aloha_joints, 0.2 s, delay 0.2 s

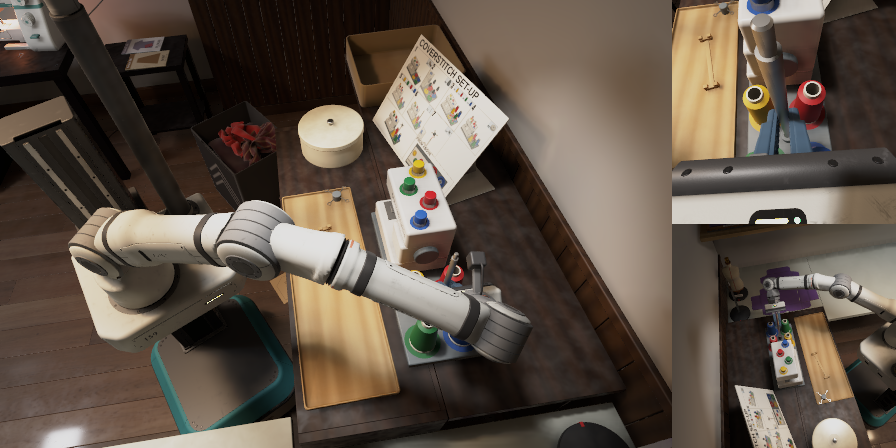R joints -36 61 46 39 96 -121, 512 501 1039, -63 32 -71, 45 89 0, 10. Torso joints 537. Base. Camera 721 135 1762, -52 31 -80, 57 82 -5
[-0.628, 1.061, 0.809, 0.683, 1.674, -2.118, 0.09, 0.537, 0.000, 0.000, 0.000]

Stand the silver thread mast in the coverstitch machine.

[-0.629, 1.070, 0.821, 0.680, 1.656, -2.130, 0.00, 0.537, 0.000, 0.000, 0.000]
